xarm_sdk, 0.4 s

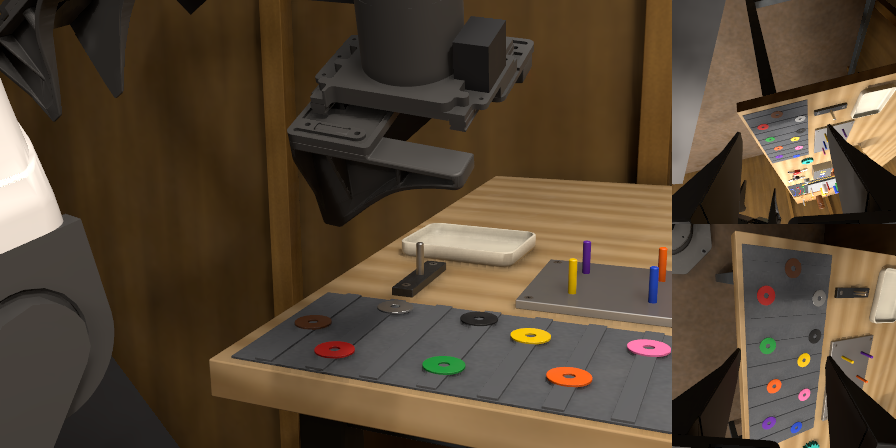R 318 -143 147, 30 36 -89, 76 47 45, 75. L 214 166 182, 40 -37 -84, 82 54 16, 75. Camera 53 -624 249, 45 86 -24, 88 -47 -3
right.set_servo_cartesian([318.4, -143.0, 147.4, 153.3, -7.4, 125.6])
right.set_gripper_position(850)
left.set_servo_cartesian([213.6, 166.1, 182.0, 169.5, 31.2, 117.9])
left.set_gripper_position(850)

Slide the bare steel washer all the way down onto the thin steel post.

right.set_servo_cartesian([348.0, -112.9, 128.7, 153.5, 8.9, 147.2])
